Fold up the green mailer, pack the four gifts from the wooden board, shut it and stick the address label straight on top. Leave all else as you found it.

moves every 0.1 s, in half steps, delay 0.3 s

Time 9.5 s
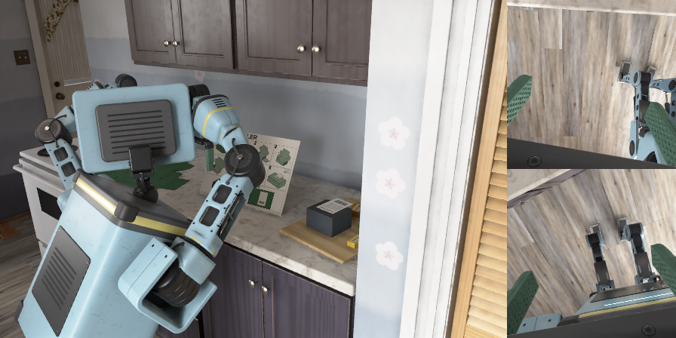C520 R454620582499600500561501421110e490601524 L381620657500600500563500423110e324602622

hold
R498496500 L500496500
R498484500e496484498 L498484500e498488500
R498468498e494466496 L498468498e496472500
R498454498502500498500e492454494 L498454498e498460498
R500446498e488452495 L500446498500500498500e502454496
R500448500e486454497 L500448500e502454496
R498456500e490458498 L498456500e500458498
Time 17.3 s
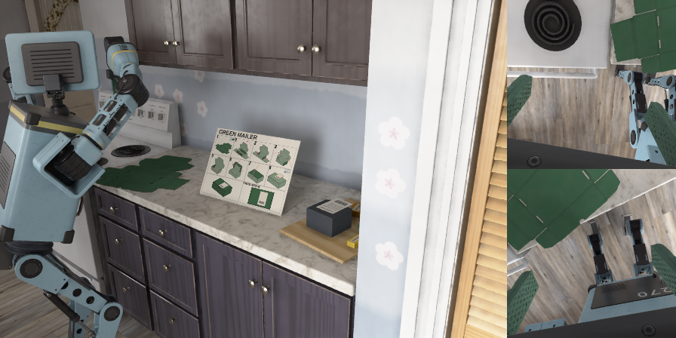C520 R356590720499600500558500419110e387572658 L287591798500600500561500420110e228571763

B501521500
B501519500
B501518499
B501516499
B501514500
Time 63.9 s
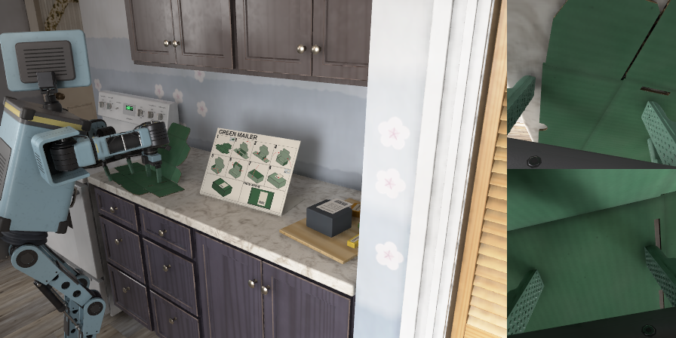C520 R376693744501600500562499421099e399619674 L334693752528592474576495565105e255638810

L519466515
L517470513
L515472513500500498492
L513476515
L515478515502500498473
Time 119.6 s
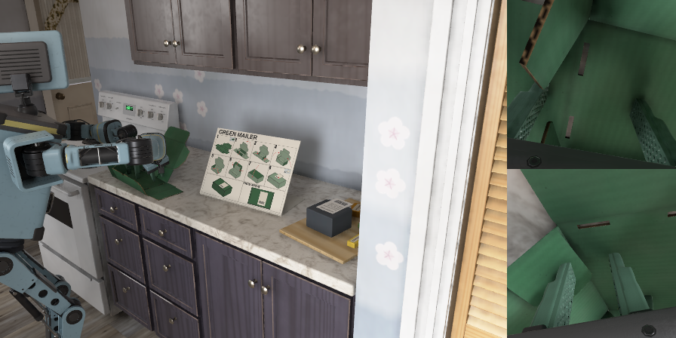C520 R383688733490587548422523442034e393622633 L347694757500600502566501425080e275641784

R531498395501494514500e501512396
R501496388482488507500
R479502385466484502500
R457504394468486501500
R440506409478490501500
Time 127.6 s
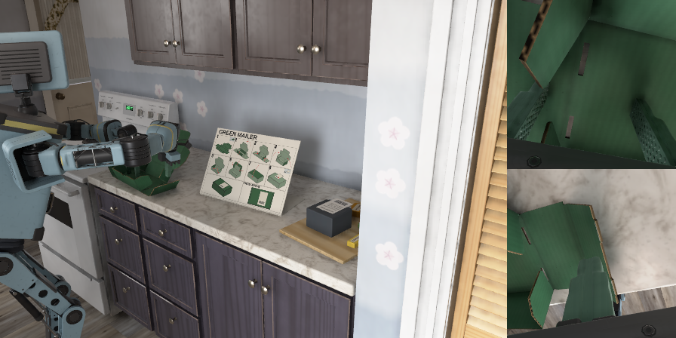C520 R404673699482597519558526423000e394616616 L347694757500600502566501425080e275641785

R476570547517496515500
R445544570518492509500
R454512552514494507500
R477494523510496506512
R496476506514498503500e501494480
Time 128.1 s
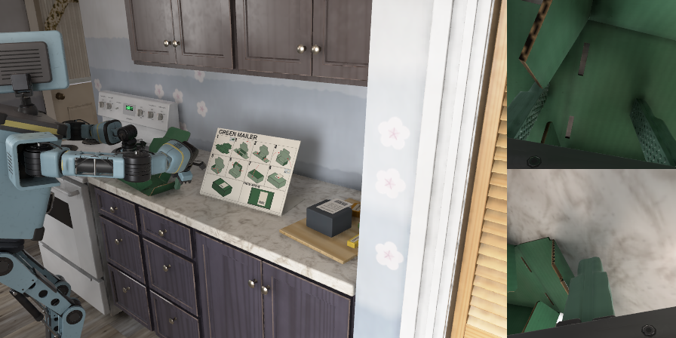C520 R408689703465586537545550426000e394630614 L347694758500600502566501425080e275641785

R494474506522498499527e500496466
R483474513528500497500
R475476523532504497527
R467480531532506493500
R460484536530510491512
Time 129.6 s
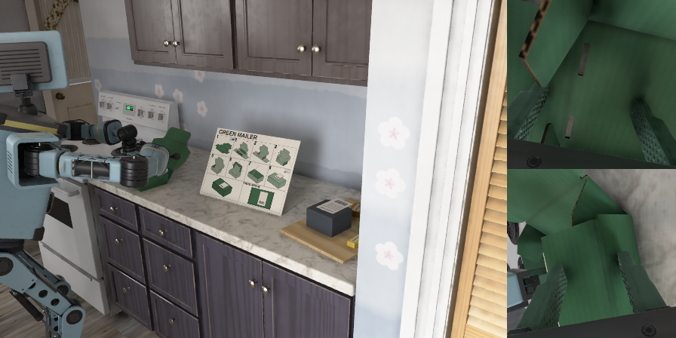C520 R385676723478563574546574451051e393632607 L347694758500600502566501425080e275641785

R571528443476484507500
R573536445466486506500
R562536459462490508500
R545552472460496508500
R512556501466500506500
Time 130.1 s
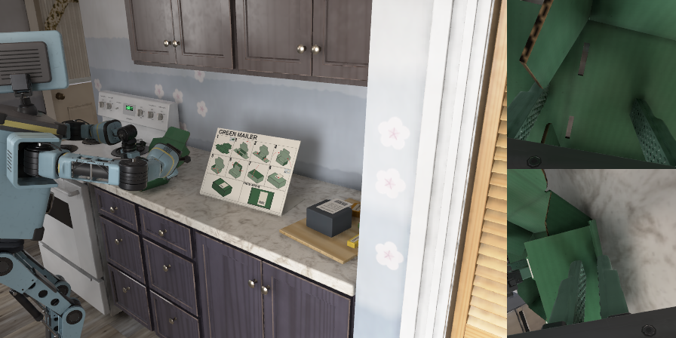C520 R396679713467570564547570447005e393634605 L347694758500600502566501425080e275641785

R485550523476502503500e500498554
R485530523488502499500
R498510510
hold
hold
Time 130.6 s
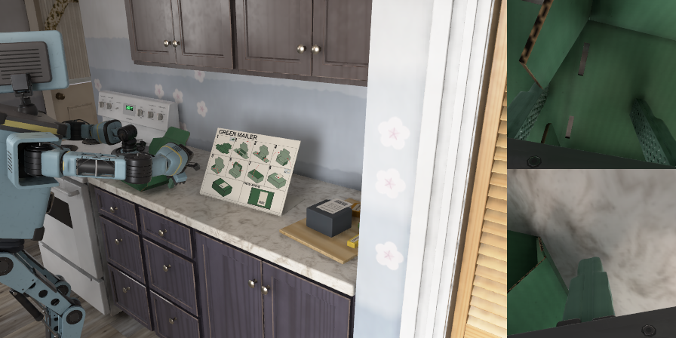C520 R400691711461583541545556430000e394633617 L347694758500600502566501425080e275641785

hold
hold
hold
R504504502
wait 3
L504480504496496500500
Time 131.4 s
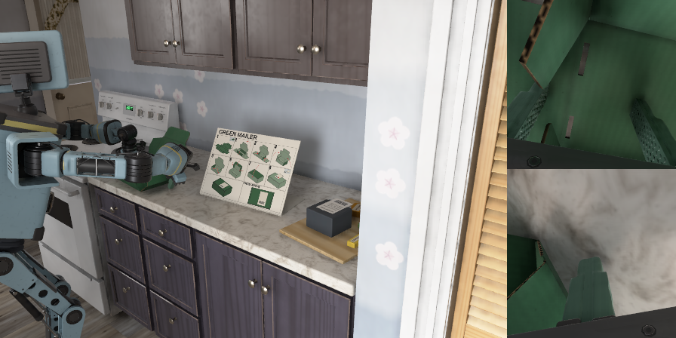C520 R400692711462583541545555430000e394633619 L347694758500600502566501425080e275641784

L510430510496494500500
L512386509
R498500498 L502386500498494498510
L498418498496470500500
L500456500492440500500
L500482500490422500500
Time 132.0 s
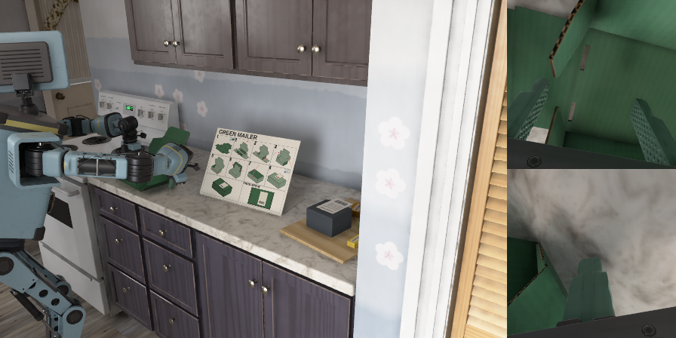C520 R401691712462583541545555430000e394633619 L348681759500600500568500427080e276634785

L498490500490414500500
L496492502488412499500
L496496506486412501520
L497502520481414511500
L499508532477416519500
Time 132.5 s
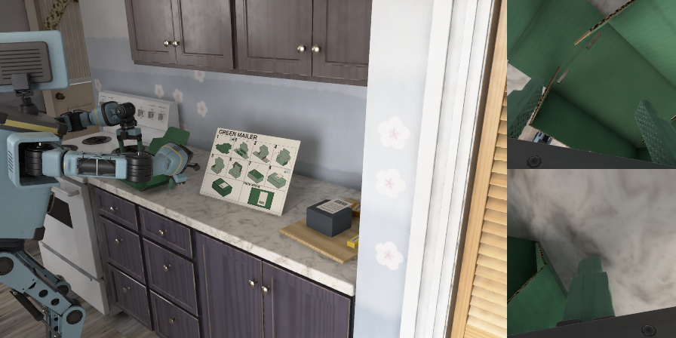C520 R401692712462583541545555430000e394633619 L348667759503600495596496474090e275630786

L498510540473418521500
L498510540473424521500
L499506526483454513500
L500504508494484504500
L500502498500498500500
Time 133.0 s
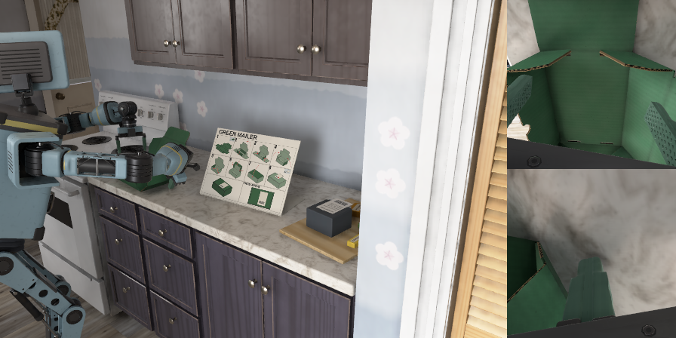C520 R401692712462583541545555430000e394633619 L347668765502598480585509552110e272632788

L500502498
hold
hold
L500500498
L498500496
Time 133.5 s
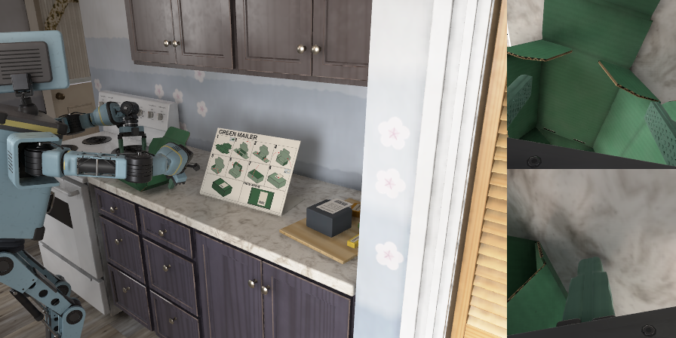C520 R401692712462583541545555430000e394633619 L347668768501596473571518568110e271633788

hold
hold
hold
L498516500
L498532498500502498500
L498534498
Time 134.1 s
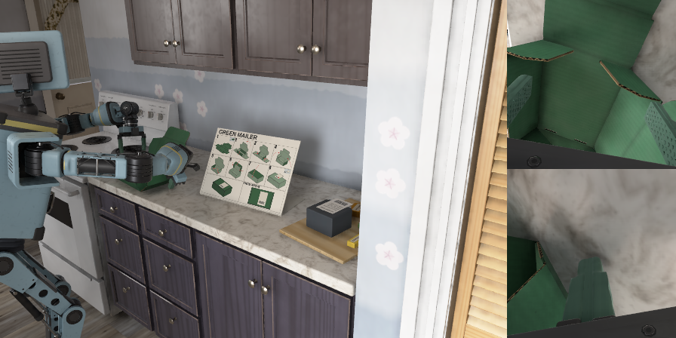C520 R400692712462583541545555430000e394633619 L347668768501596473571518568110e271633788

L498524500500500500500
L494512496
L488506489
L487506487500500500500
L487508485
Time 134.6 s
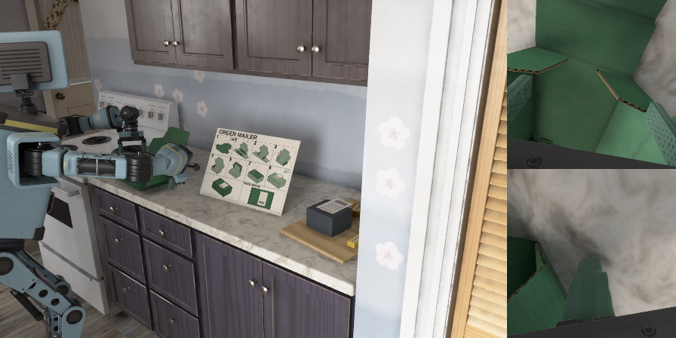C520 R400692712462583541545555430000e394633619 L346674767502596473572517567110e270636788

L487508485
L485508485
L487516487506498496500
L487522487513496489500
L487522487510496490500
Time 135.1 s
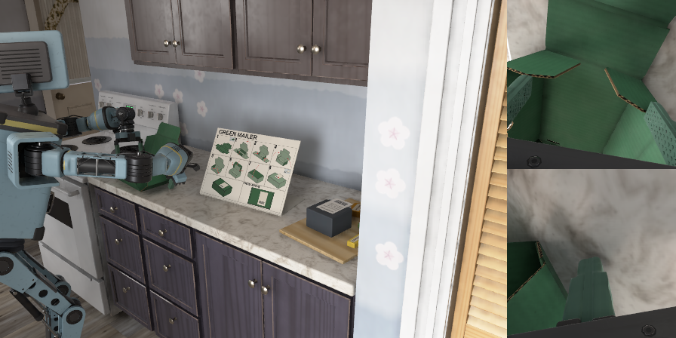C520 R400692711462583541545555430000e394633619 L343674764503597474572516567110e267637789

L490518490504498496496
L494516492498500502500
L496516494496502504488
L500516496498500504500
L506516500500500502490
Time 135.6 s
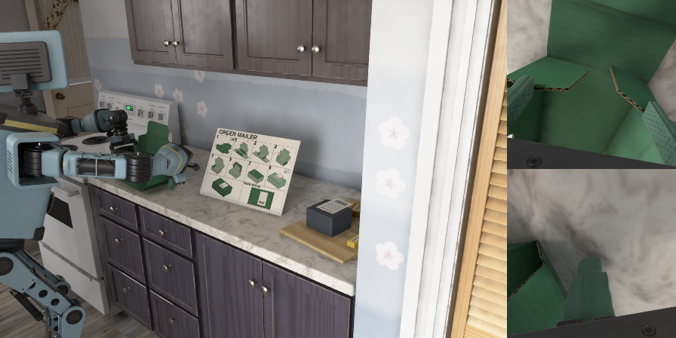C520 R400692711462583541545555430000e394633619 L340677761512598482571504570105e261639791

L510518502502498500500
L510518502502498498491
L510522504504498498500
L510522504506496496503
hold
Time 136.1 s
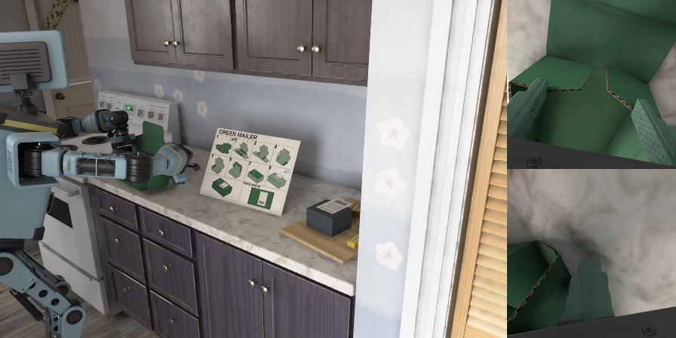C520 R400692711462583541545555430000e394633619 L341678761512598482571505570076e262640791

L504526502
hold
hold
hold
R494484510510498500508
R483468517522498499500
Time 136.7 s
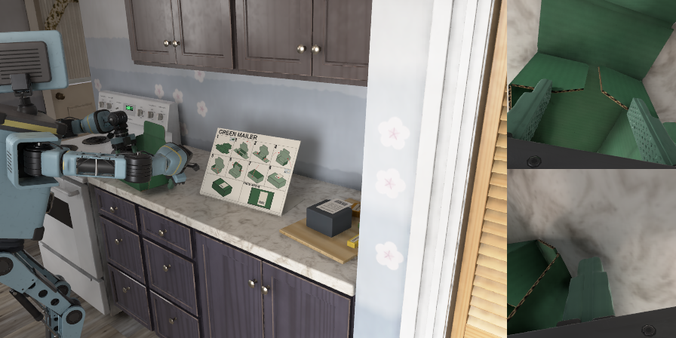C520 R400692711462583541545555430000e394633619 L342678762516598485570500572074e261640791

R483468515528500497500
R486476509532504495528
R483474513532506493500
R479468519530510491523
R473468525527516489500
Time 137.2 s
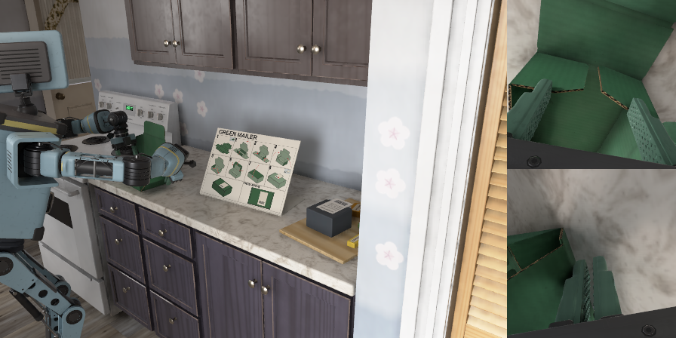C520 R397686714463576554546565440013e394633613 L342678762516598485570500572074e261640791

R467472527521520489505
R467482527513520487500
R471492525509520484500e506464506
R471500523503516480504e507464518
R467510525493510476500e507482532
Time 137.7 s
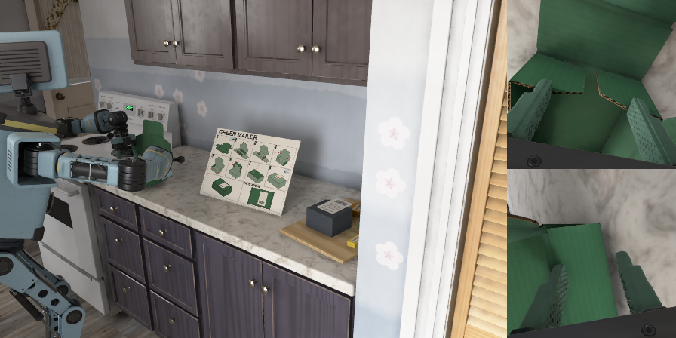C520 R389678719480563575546573450047e393634603 L342678762516598485570500572074e261640791

R469514525485508471500e506494542
R475516523481504469500
R481518519479502469496
R485516515477502469500
R488518509475500469494
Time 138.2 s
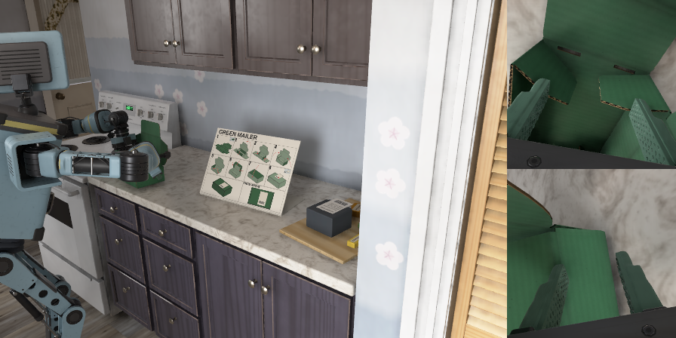C520 R385678721506568573554560441047e394627606 L342678762514598485570501571079e262640791

R490528508473500471500
R492538504471498473497
R492546502469498475500
R496548502467498474495 L502520498
R502540502469498477500 L500512498
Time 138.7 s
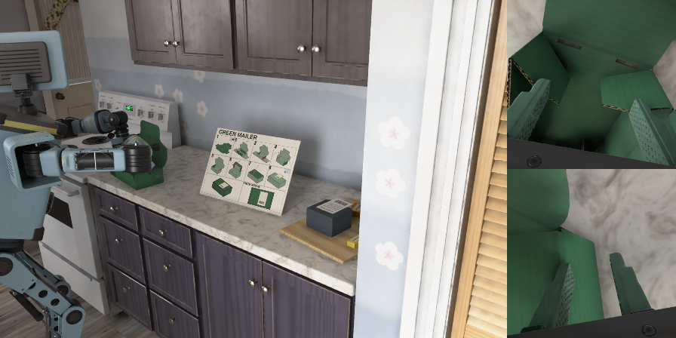C520 R384678722530574560564531430032e394624618 L342678762515598486570500572078e262640791

R508530498477500481500 L500508500
R506528498486500489500 L500508500
R502522500
R502516500
hold
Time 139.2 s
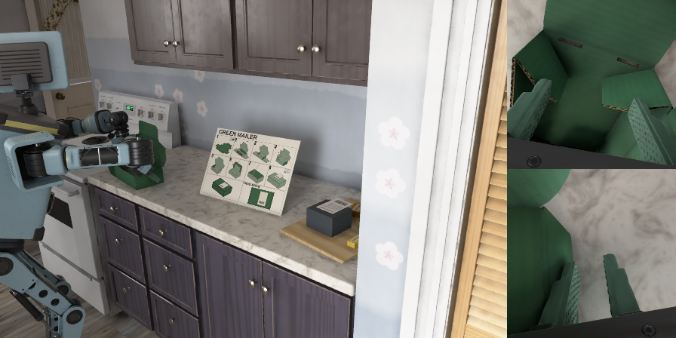C520 R384687721544578543568502427024e393623631 L343678762515598485570501572076e262640791

hold
R502510498496500498475
hold
R504510498
hold
hold
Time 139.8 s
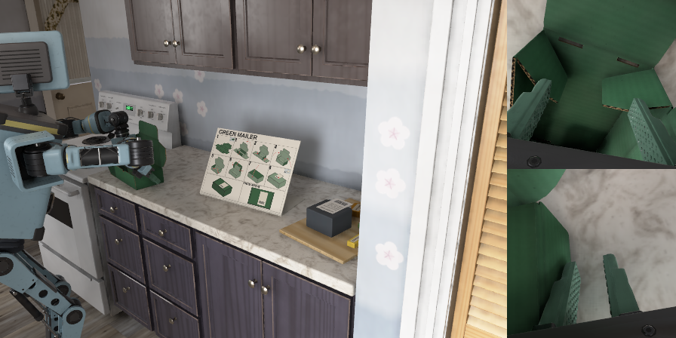C520 R384688721544579543568501427017e393623632 L343678762515598485570501572076e262640791

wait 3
R504516498
R504528498
R504538496498500498514 L500508500
R506544496
R506544494
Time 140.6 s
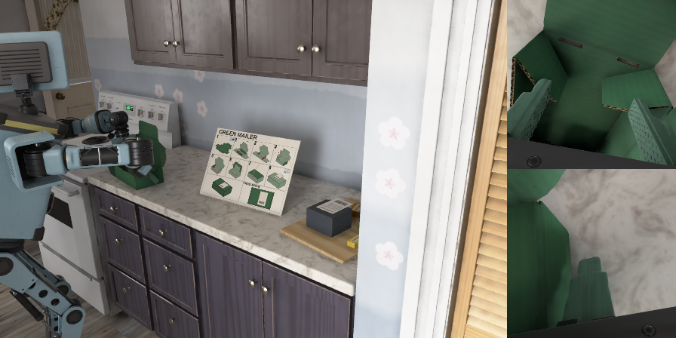C520 R384688721544579543568501427000e393624632 L343678762515598485570501572076e262640791

R508542494
hold
hold
hold
R510518494
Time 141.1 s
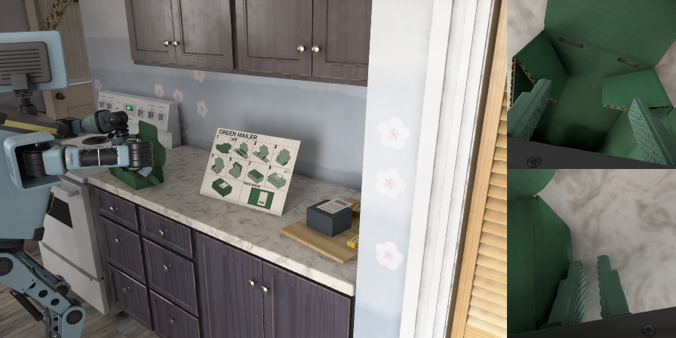C520 R383690722540580544569505427014e393625631 L343678762515598485570501572076e262640791

R510502494e497492514
R510500496
hold
hold
hold
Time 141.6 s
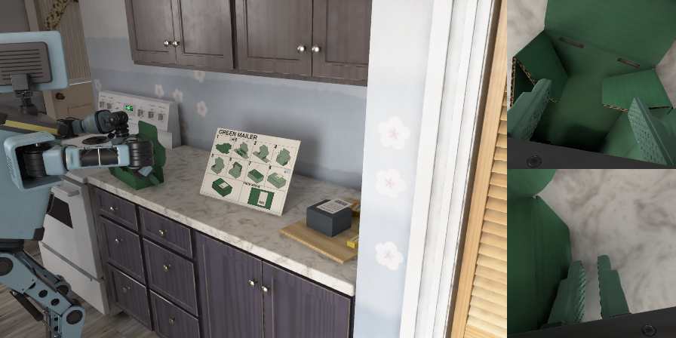C520 R383689721540581543568504427014e393623631 L343678762515598485570501572076e262640791

hold
R504510498498502494486
hold
R506512496496500496500
hold
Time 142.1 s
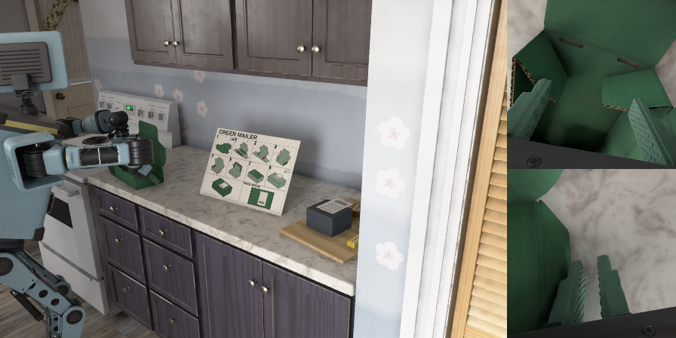C520 R384688721543579543568502427014e393623632 L343678762515598485570501572076e262640791

hold
hold
R504518498
R504530498
R506538496498500496514
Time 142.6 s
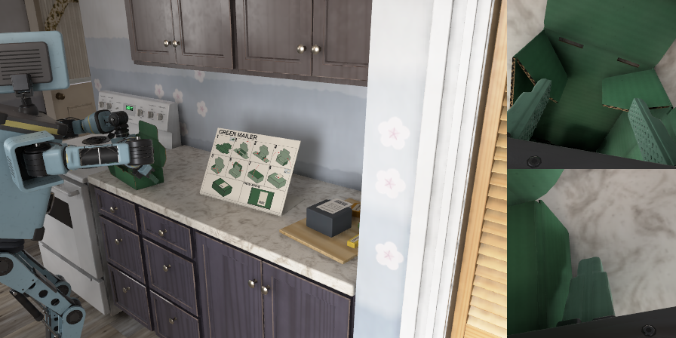C520 R384688721543579543568502427000e393623632 L343678762515598485570501572076e262640791

R506544496
R508544494
R508542494
R510540494495502488500
hold
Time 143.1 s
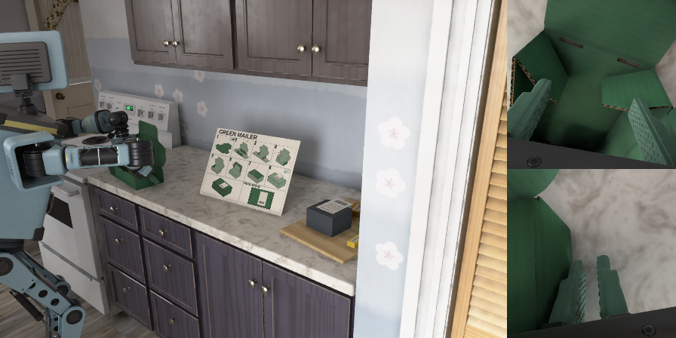C520 R383689722541580544569505427014e393624632 L342678762515598485570501572076e262640791

hold
hold
R512520495
R510504494
R510502496
hold
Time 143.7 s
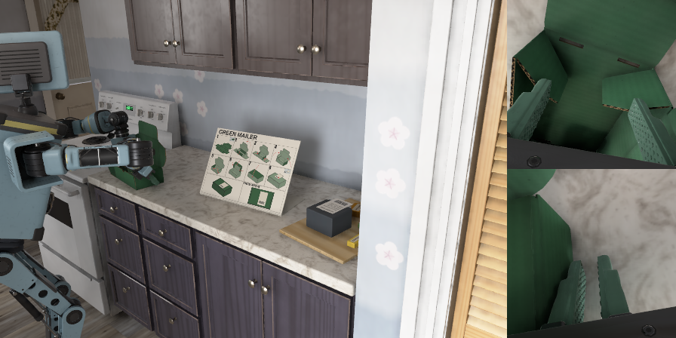C520 R383690722540581544569506427014e393624631 L342678762515598485570501572076e262640791

hold
hold
hold
R506512496498502494486
hold
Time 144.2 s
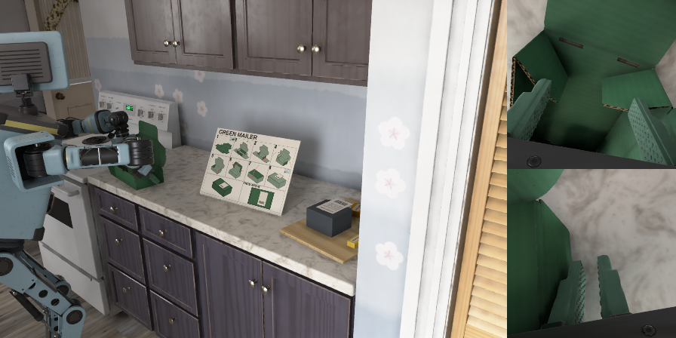C520 R384688722543579543568502427014e393623632 L343678762515598485570501572076e262640791

R506512496496500496500
hold
hold
hold
R506518498
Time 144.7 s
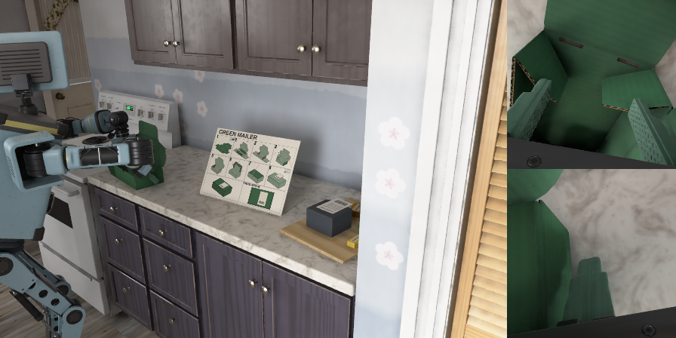C520 R384688721543579543568502427000e393623632 L343678762515598485570501572076e262640791

R506528498
R506536496498502496514
R506542496
R508542496
hold
R510538494
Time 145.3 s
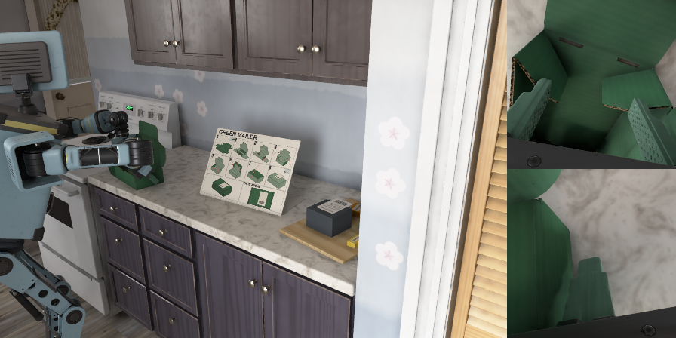C520 R383689722542579544568503427000e393624632 L343678762515598485570501572076e262640791

hold
hold
hold
R512540495
R512542495
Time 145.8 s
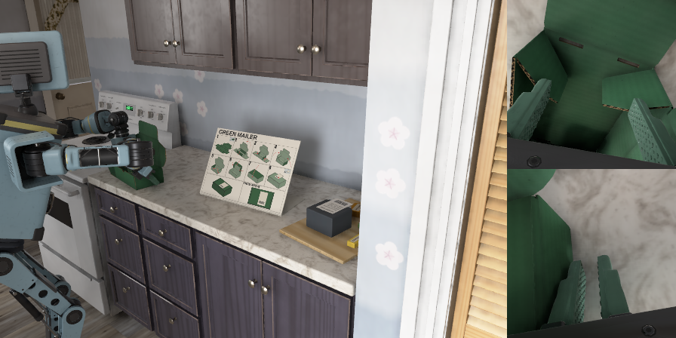C520 R383690722540581544568506427014e393624631 L342678762515598485570501572076e262640791

R512544495
hold
R512542495
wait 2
R512520495
R512504495
R512502497
hold
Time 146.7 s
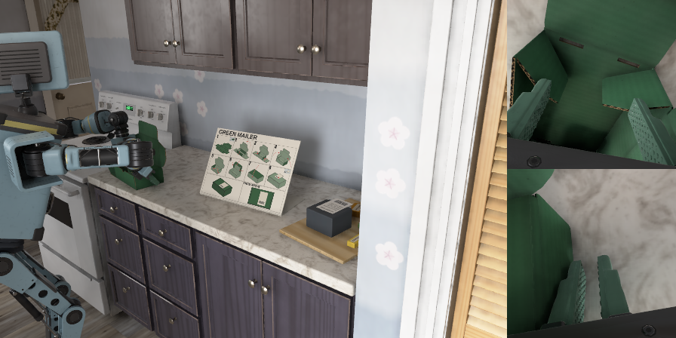C520 R383690722539581544568506427014e393625631 L342678762515598485570501572076e262640791

hold
hold
hold
R506512496496500494486
hold
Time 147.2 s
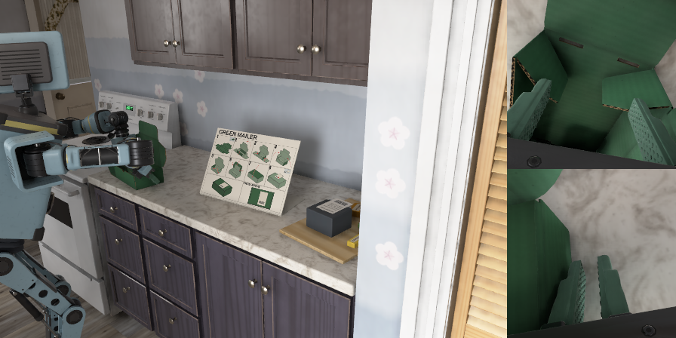C520 R384688721543579543568503427014e393624632 L342678762515598485570501572076e262640791

hold
hold
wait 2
R506520498
R504530498
R506538496498502496514
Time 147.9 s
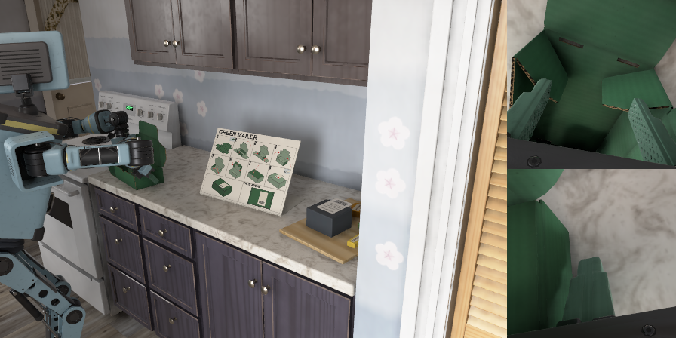C520 R384688721543579543568502427000e393623632 L343678762514598485570501572076e262640791

R506542496
R508544494
hold
hold
hold
